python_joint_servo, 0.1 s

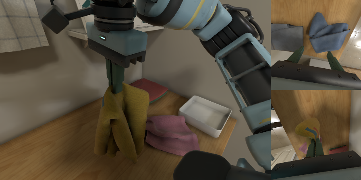R joints 155 47 -80 114 -62 108 -18, 414 -207 283, 11 0 -99, 99 0 11, 4. L joints 143 79 -80 108 104 -115 -58, 415 450 205, 1 -1 -100, -100 0 -1, 78. Torso joints 304. Base. Head -45 32. Camera 209 -63 426, 60 -60 -53, -71 -71 0
right.servo_j([2.704, 0.814, -1.401, 1.981, -1.087, 1.880, -0.307])
right.gripper.move(0.004)
left.servo_j([2.497, 1.381, -1.403, 1.882, 1.807, -2.007, -1.007])
left.gripper.move(0.078)
torso.move(0.304)
base.move(0.000, 0.000, 0.000)
head.move(-0.787, 0.559)

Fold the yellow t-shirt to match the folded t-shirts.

right.servo_j([2.702, 0.794, -1.390, 2.021, -1.015, 1.873, -0.231])
right.gripper.move(0.006)
